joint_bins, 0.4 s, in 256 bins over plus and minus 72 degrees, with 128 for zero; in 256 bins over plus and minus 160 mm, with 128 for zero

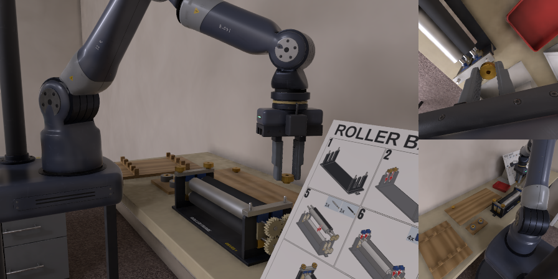R joints 56 48 65 0 67 -125, 369 -452 155, 0 0 -100, 94 -35 0, 25. Torso joints 496. Base. Camera -94 -979 337, 48 86 -17, 87 -49 0

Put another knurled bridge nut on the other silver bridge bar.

128 129 129 127 127 128 36 128 128 128 128
